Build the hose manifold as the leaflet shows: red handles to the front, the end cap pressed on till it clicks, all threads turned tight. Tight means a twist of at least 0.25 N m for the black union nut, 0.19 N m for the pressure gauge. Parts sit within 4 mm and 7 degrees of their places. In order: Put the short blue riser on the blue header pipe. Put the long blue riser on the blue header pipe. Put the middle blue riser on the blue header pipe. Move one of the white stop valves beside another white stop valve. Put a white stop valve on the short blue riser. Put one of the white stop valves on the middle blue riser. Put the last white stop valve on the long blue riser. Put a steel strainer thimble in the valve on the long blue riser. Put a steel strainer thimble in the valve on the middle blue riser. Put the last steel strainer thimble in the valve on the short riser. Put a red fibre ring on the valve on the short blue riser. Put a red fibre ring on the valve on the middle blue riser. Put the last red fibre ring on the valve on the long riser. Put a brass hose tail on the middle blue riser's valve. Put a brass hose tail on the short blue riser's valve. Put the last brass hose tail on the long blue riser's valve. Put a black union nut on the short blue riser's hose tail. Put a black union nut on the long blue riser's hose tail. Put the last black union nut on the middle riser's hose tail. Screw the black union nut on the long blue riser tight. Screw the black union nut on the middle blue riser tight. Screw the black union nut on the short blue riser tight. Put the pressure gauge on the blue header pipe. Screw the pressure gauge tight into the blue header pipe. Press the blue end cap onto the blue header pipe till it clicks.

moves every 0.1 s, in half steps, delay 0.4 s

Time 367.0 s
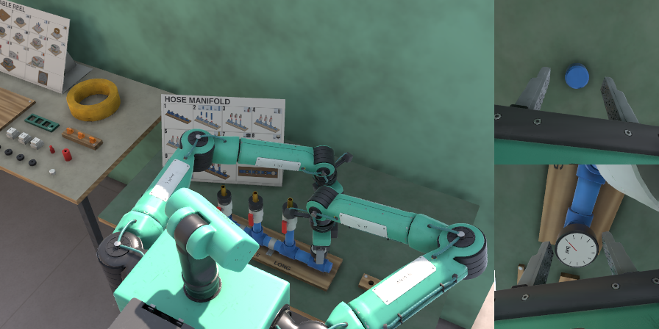C546 R536838490500600500488500599063e606763433 L551849547520597510545500411065e449778536

R497498497500396500500e499504501
R497498500501398499500
R497498500501398499500
R499498499500398500500
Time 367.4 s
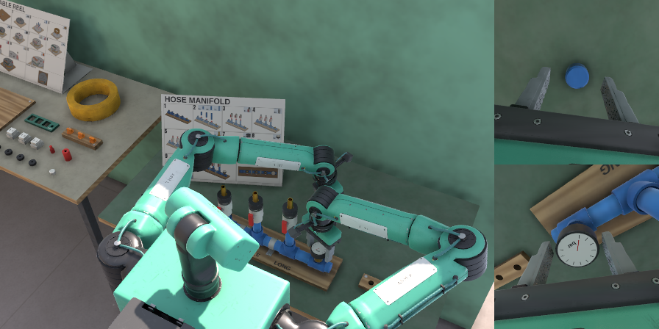C546 R536838489500600500422500562063e607764433 L551849547520597510545500411065e449778536

R499498499500398500500e503508500
R499498499500422500500
R497498500500462500500
hold
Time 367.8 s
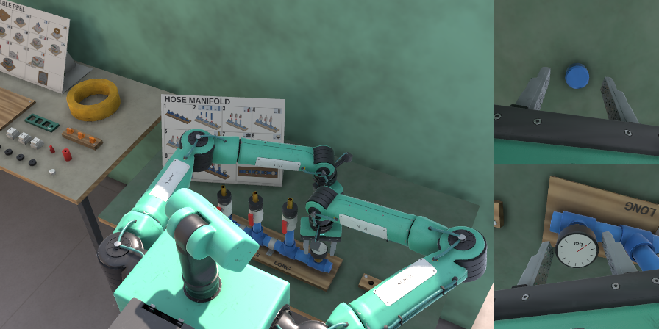C546 R536838489500600500401500490063e607765433 L551849547520597510545500411065e449778536

hold
R499498499500500500482
hold
hold
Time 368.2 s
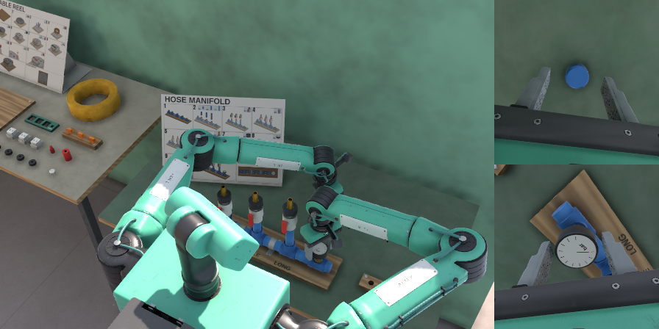C546 R536838490500600500415500447063e607766433 L551849547520597510545500411065e449778536

hold
R499498499501524499500
R499498499500566500494e496492501
R499498499500594500500
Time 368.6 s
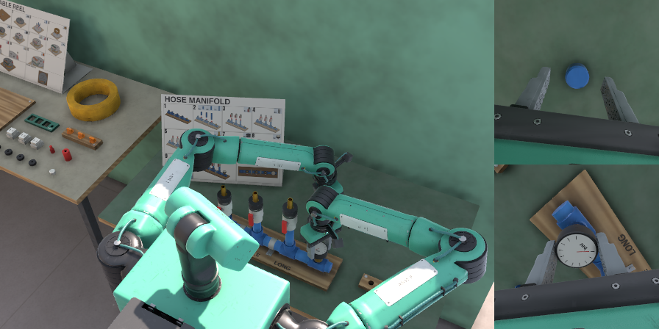C546 R536838490500600500416500446049e607766433 L551849547520597510545500411065e449778536

R499498499500600500500
R499498499500602500500
R499498499500604500500
R499498499500602500500e496492504
